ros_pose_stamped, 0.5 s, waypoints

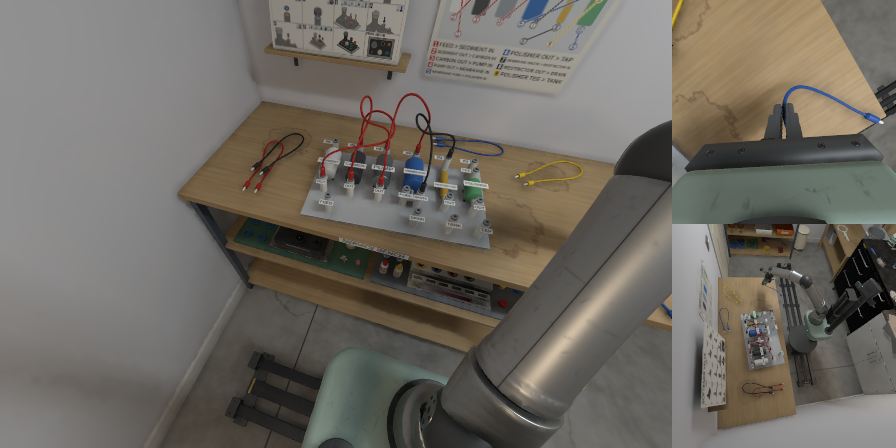R 555 -367 900, 30 -17 -94, -49 -87 0, 5. Base. Camera 2 173 1422, 56 19 -80, 32 -95 0
pose: {position: {x: 0.5546, y: -0.3674, z: 0.9001}, orientation: {x: 0.953, y: -0.250, z: 0.167, w: 0.044}}
gripper: {position: 0.0049}
base: {forward: 0.0000, left: 0.0000, turn_left: 0.000}

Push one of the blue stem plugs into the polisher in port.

pose: {position: {x: 0.5257, y: -0.4185, z: 0.8300}, orientation: {x: 0.953, y: -0.250, z: 0.168, w: 0.045}}
gripper: {position: 0.0004}
base: {forward: -0.0001, left: 0.0000, turn_left: 0.000}
